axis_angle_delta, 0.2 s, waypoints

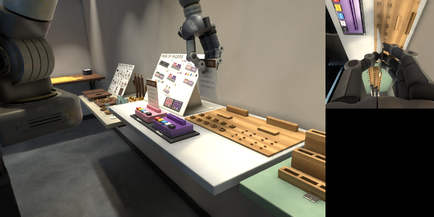R 587 -167 234, 11 -20 -97, 97 -19 15, 0, tips 0 -13 176, 30 11 178, 0 10 179, -30 11 178. Base. Camera -45 -681 327, 61 74 -29, 76 -65 -7

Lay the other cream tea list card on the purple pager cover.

position: -3.2 4.0 0.3; rotation: 0.81 0.58 -0.05 0.6; gripper: 0.0; thumb: 0.0 0.4 -0.1; index: 0.0 -0.2 0.0; middle: 0.0 -0.3 -0.1; ring: 0.0 -0.1 0.0
base: 0.0 0.0 0.0
